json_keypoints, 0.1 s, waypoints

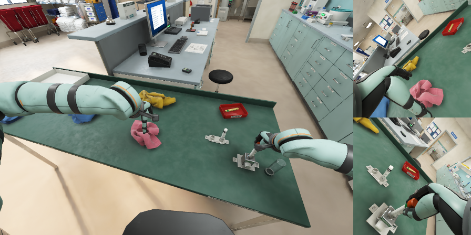R 418 -316 149, 0 0 -100, 98 -20 0, 8, tips 14 29 105, 19 51 106, 4 48 105. L 429 143 266, 0 0 -100, -100 0 0, 81, tips 13 10 103, 18 -89 104, 3 -89 105. Base. Camera 99 5 641, 69 5 -72, 7 -100 0
{"right": {"points": [419.0, -315.5, 268.8, 404.6, -313.1, 148.8, 432.4, -318.9, 148.7], "thumb": [13.6, 28.8, 104.9], "index": [18.8, 51.2, 106.0], "middle": [3.7, 48.4, 105.0]}, "left": {"points": [429.2, 142.7, 386.5, 379.1, 143.2, 266.4, 479.7, 143.2, 266.6], "thumb": [12.8, 10.3, 103.3], "index": [17.8, -89.0, 104.3], "middle": [3.4, -89.5, 105.3]}, "base": [0.0, 0.0, 0.000]}

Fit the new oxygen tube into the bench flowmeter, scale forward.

{"right": {"points": [418.5, -315.4, 265.0, 408.3, -313.9, 145.0, 427.8, -318.0, 145.0], "thumb": [15.3, 39.1, 101.8], "index": [17.6, 42.0, 103.1], "middle": [3.8, 46.2, 104.0]}, "left": {"points": [429.5, 143.9, 386.1, 379.1, 144.1, 266.2, 479.7, 144.1, 266.1]}, "base": [1.0, 0.5, -0.001]}
